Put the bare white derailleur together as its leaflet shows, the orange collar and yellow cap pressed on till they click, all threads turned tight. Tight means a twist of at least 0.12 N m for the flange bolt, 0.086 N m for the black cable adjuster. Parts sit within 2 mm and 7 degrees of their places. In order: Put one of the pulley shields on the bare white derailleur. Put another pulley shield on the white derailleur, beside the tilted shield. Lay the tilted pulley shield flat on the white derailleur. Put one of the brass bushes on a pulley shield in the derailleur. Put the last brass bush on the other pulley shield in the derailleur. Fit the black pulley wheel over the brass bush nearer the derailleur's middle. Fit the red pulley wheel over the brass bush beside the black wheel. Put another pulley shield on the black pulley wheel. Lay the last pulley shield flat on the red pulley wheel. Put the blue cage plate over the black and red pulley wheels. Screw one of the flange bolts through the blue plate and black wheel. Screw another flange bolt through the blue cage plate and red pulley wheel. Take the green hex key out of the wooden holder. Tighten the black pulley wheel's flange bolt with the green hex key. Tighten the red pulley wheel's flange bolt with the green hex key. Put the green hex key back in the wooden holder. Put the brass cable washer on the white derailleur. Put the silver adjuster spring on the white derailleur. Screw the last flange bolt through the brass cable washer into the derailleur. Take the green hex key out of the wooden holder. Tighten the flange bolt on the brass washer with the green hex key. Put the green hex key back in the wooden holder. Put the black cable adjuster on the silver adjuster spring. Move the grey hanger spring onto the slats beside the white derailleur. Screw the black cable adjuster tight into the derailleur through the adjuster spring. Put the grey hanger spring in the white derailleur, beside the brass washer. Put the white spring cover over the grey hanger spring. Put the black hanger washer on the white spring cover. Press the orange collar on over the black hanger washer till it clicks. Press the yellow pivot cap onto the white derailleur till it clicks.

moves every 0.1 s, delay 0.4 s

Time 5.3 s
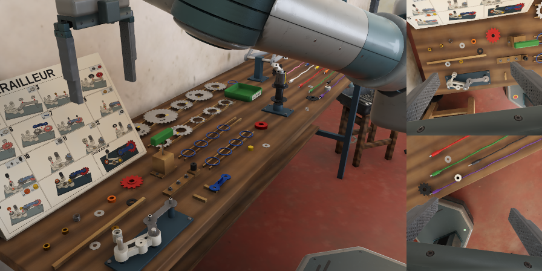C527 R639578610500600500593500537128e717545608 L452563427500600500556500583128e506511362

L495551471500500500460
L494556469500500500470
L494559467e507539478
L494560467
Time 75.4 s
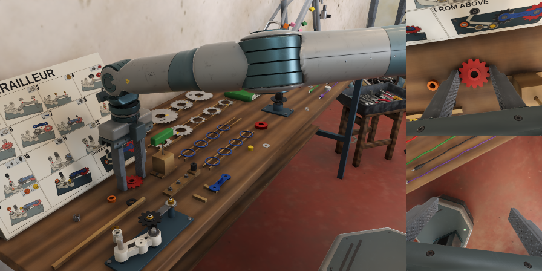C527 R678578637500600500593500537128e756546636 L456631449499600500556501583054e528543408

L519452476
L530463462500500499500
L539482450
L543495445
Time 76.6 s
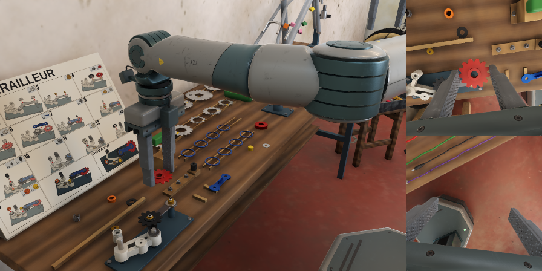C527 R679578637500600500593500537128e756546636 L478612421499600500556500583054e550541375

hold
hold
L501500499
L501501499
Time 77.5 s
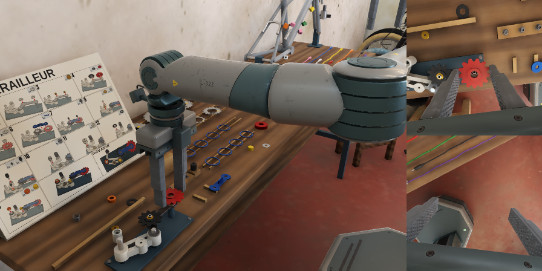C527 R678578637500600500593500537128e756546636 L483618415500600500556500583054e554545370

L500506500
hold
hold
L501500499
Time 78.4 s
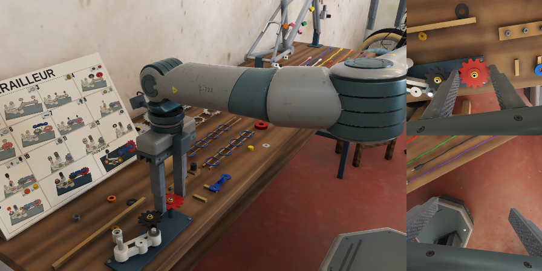C527 R679578637500600500593500537128e756546636 L482622415500600500556500583054e554545370

L501501499
hold
hold
L501501499500500500510
L501501499500500500503
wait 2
L501495500
L501489500
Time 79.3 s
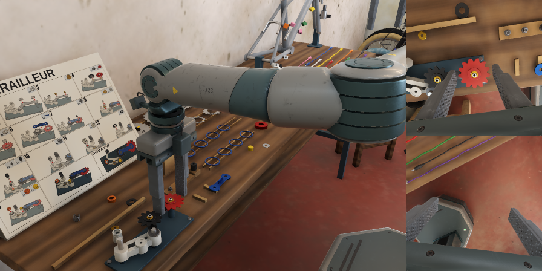C527 R679578637500600500593500537128e756546636 L482622415500600500556500583064e554545370

L503482502
L507477507
L515477517
L525482530
L535488542500500500472e499495502
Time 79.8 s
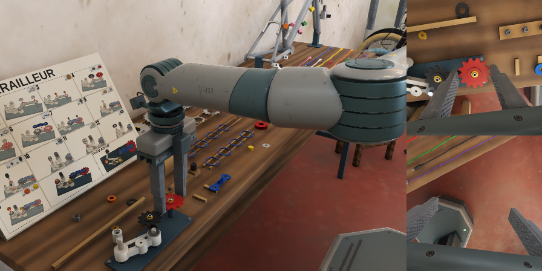C527 R678578637500600500593500537128e756546636 L483620415500600500556500583057e554545370

L541493550e497493505
L545496553
L546498555
L547499556
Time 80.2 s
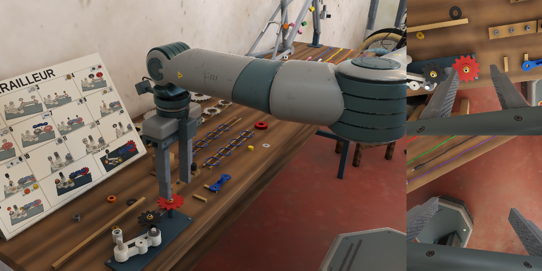C527 R678578637500600500593500537128e756546636 L486614420500600500556500583057e555544369

L547500556
L547502556e480487524
L547505555
L547507556
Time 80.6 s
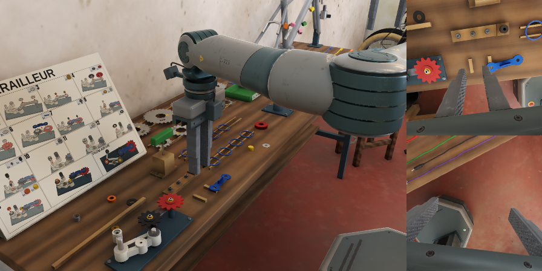C527 R679578637500600500593500537128e756546636 L499613437499600499556501583029e553542371

L547510555
L546512555
L546513555e470490551
L546513555e470489556
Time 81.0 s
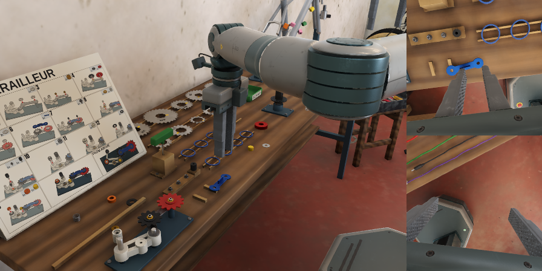C527 R679578637500600500593500537128e756546636 L516614458499600499556501583029e545538380

L546513554e471491561
L542515549e475493561
L536517542e479499554
L526518530
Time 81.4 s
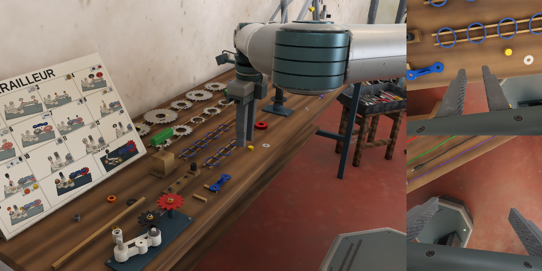C527 R679578637500600500593500537128e756546636 L530618476499600499556501583029e535534396

L516517517
L507514507
hold
hold
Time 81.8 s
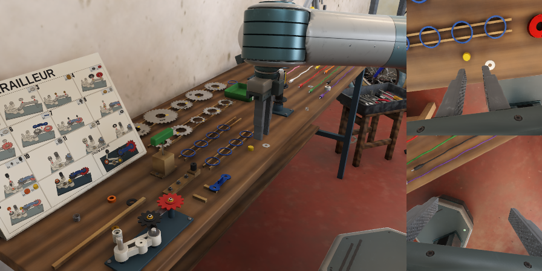C527 R679578637500600500593500537128e756546636 L543623493499600499556501583029e527533414

hold
hold
L501505500
L501510500
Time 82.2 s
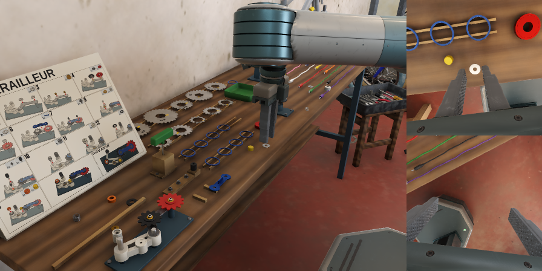C527 R679578637500600500593500537128e756546636 L545627496500600500556501583029e526535417

L501513499
L500512499
L500510499
L500509499
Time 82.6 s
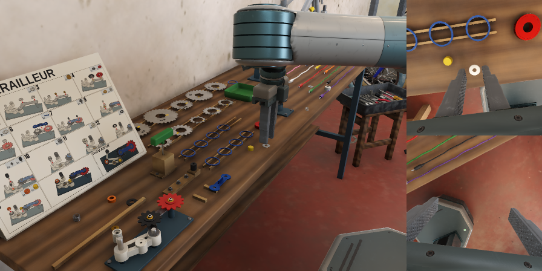C527 R679578637500600500593500537128e756546636 L546629496500600500556500583029e526536417

hold
L500504499
L500504499500500500490
hold
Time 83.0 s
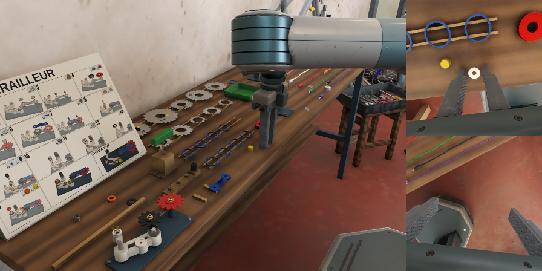C527 R679578637500600500593500537128e756546636 L546632496500600500556500583029e525538418

hold
hold
hold
hold
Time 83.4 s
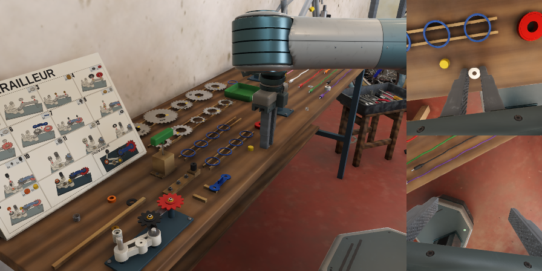C527 R679578637500600500593500537128e756546636 L546632496500600500556500583021e525538418

L500504498500500500503
hold
hold
hold
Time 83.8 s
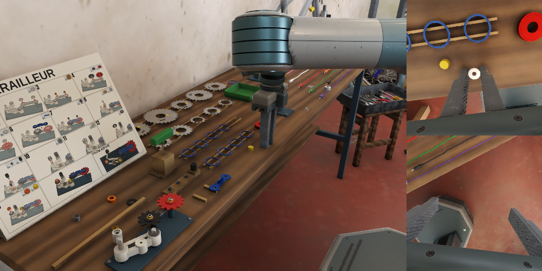C527 R679578637500600500593500537128e756546636 L546632496500600500556500583021e525538418

hold
hold
L500504499500500500496
hold
hold
L500504498
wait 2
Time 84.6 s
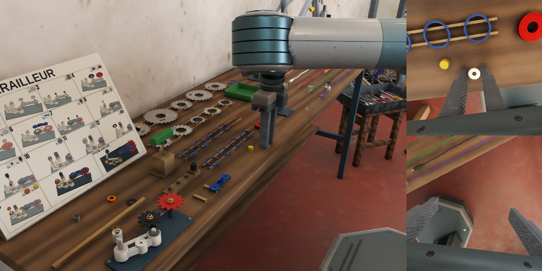C527 R679578637500600500593500537128e756546636 L546632496500600500556500583021e525538418

L500504498500500500503
hold
hold
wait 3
L500504498500495500500
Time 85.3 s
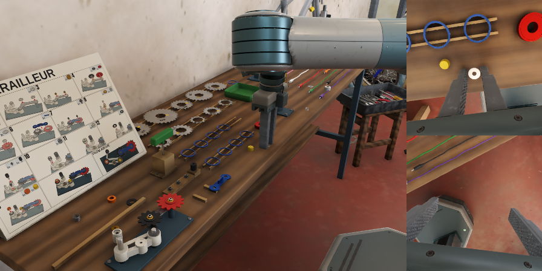C527 R679578637500600500593500537128e756546636 L546632496500600500556500583024e525538418

L500504498500491500495
L500504498500490500500
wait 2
L500504499500499500503
L500504499500500500500
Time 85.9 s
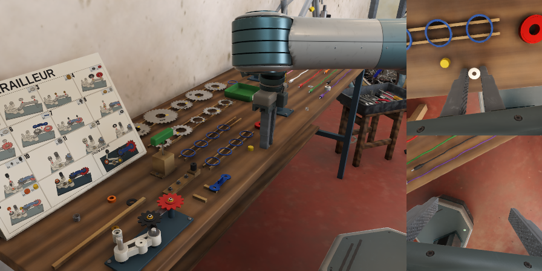C527 R679578637500600500593500537128e756546636 L546632496500600500550500586021e525538418

hold
hold
L500504499500500500497
hold
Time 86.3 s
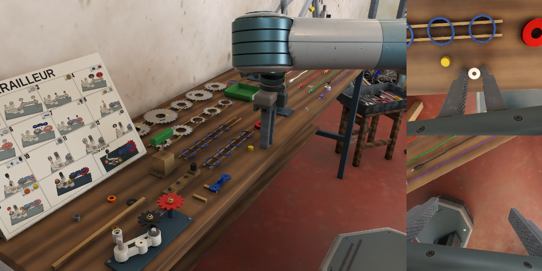C527 R679578637500600500593500537128e756546636 L546632496500600500548500588024e525538418

hold
L500503498
L501501498
L501499498
L500496498
L500492499
L500488499
L501485499e501489499
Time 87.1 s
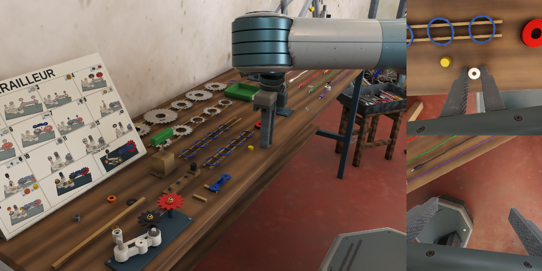C527 R679578637500600500593500537128e756546636 L546632496500600500548500588021e525538418

L501487499
L501491499
hold
hold
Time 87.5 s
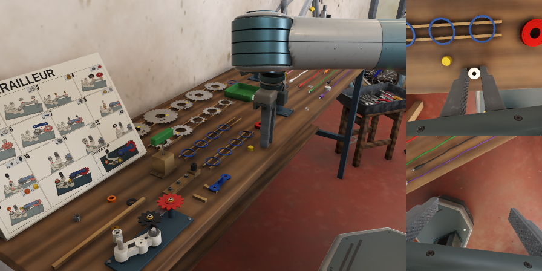C527 R679578637500600500593500537128e756546636 L546630496500600500548500588021e525538417

hold
L495495492
L488490484500501500500
L478486472
